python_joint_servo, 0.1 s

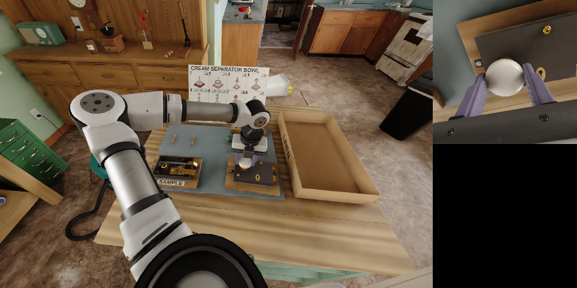R joints -31 107 95 122 78 77 -68, 600 -204 107, 1 0 -100, -35 -94 0, 49. Torso joints 641. Base. Camera 248 -17 612, 67 -14 -73, -21 -98 0
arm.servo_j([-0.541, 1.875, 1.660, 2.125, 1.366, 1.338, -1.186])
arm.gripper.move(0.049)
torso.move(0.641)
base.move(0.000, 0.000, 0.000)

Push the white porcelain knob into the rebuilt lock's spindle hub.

arm.servo_j([-0.541, 1.876, 1.658, 2.124, 1.364, 1.340, -1.185])
arm.gripper.move(0.064)
